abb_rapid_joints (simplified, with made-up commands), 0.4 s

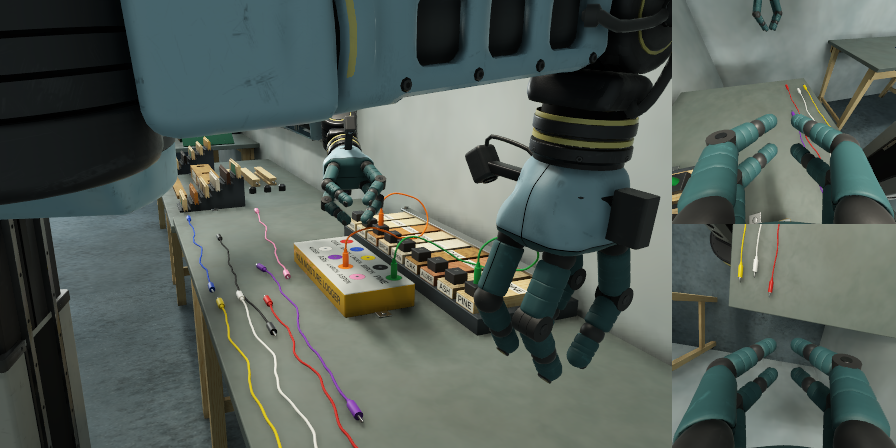R joints 84 76 -80 103 95 -94 2, 441 -365 228, -4 8 -100, 91 42 0, 14, tips 19 -15 131, 19 15 131, -19 15 131, -19 -15 131. L joints 64 79 -86 121 143 -43 5, 375 117 210, 1 -90 -44, -100 -1 0, 14, tips 19 15 131, 19 -15 131, -19 -15 131, -19 15 131. Torso joints 741. Base. Camera 259 -711 419, 10 96 -27, 99 -11 -2
T_ROB_R: MoveAbsJ [84.2,75.8,-80.0,103.0,94.7,-94.4,2.4], v10, fine, tool0;
T_ROB_R: g_MoveTo 13.9;
T_ROB_R: Set_thumb [18.6,-15.3,130.9];
T_ROB_R: Set_index [18.6,14.8,131.2];
T_ROB_R: Set_middle [-18.6,15.3,131.0];
T_ROB_R: Set_ring [-18.6,-15.0,131.1];
T_ROB_L: MoveAbsJ [64.4,78.9,-86.2,121.3,142.8,-43.3,4.6], v10, fine, tool0;
T_ROB_L: g_MoveTo 13.6;
T_ROB_L: Set_thumb [18.6,14.9,131.5];
T_ROB_L: Set_index [18.6,-14.9,131.1];
T_ROB_L: Set_middle [-18.6,-15.0,131.0];
T_ROB_L: Set_ring [-18.6,15.3,131.1];
Set_torso [741.0];
Set_base [0.0,0.0,0.0];

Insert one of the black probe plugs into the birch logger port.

T_ROB_R: g_MoveTo 14.1;
T_ROB_R: Set_thumb [18.6,-14.9,131.6];
T_ROB_R: Set_index [18.6,15.0,131.3];
T_ROB_R: Set_middle [-18.6,15.5,131.3];
T_ROB_R: Set_ring [-18.6,-14.8,131.2];
T_ROB_L: g_MoveTo 13.5;
T_ROB_L: Set_thumb [18.6,15.0,131.5];
T_ROB_L: Set_index [18.6,-15.4,131.3];
T_ROB_L: Set_middle [-18.6,-14.7,130.9];
T_ROB_L: Set_ring [-18.6,15.2,131.2];
Set_base [-8.3,-14.8,8.8];
